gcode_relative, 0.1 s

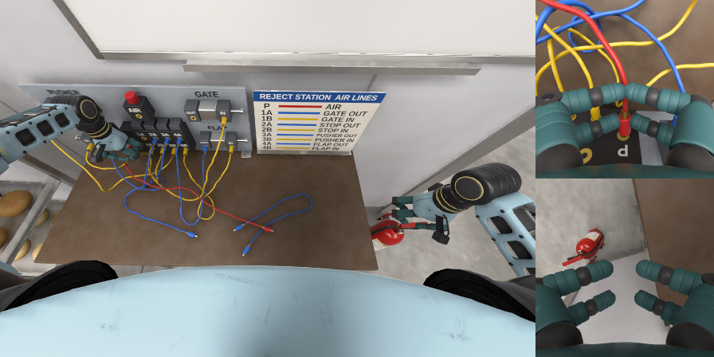R 289 -385 131, 0 0 -100, 29 96 0, 20, tips 19 -18 109, 19 18 109, -19 18 109, -19 -18 109. L 498 487 96, 1 -1 -100, -1 100 -1, 0, tips 19 6 107, 19 -7 107, -19 -11 107, -19 12 107. Base. Head 1 62. Camera 118 2 675, 47 1 -88, 2 -100 0

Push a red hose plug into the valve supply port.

T1 G91 G1 X0.0 Y0.0 Z0.0 A0.0 B0.0 C0.0 S20.4
T2 G91 G1 X0.0 Y-0.1 Z-0.6
T2 M100 (middle) 0.0 0.9 -0.6
